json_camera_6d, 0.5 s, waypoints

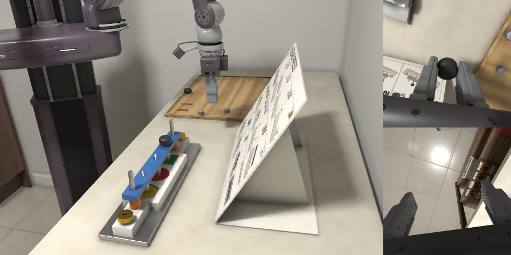R -480 -152 751, 5 90 42, 97 -14 18, 94. L 58 -89 998, 6 90 43, 11 -44 89, 29. Base. Camera 465, -6 -90 -42
{"right": {"position": [-0.480, -0.152, 0.751], "rotation": [-0.218, -0.404, 0.889, 0.975, -0.138, 0.176], "gripper": 0.094}, "left": {"position": [0.058, -0.089, 0.998], "rotation": [-0.992, 0.002, 0.128, 0.114, -0.436, 0.893], "gripper": 0.029}, "base": [0.000, 0.000, 0.000]}

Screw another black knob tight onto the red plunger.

{"right": {"position": [-0.481, -0.152, 0.751], "rotation": [-0.218, -0.404, 0.888, 0.974, -0.140, 0.175], "gripper": 0.094}, "left": {"position": [-0.031, -0.023, 0.831], "rotation": [-0.994, 0.008, 0.111, 0.097, -0.428, 0.898], "gripper": 0.000}, "base": [0.000, 0.000, 0.000]}
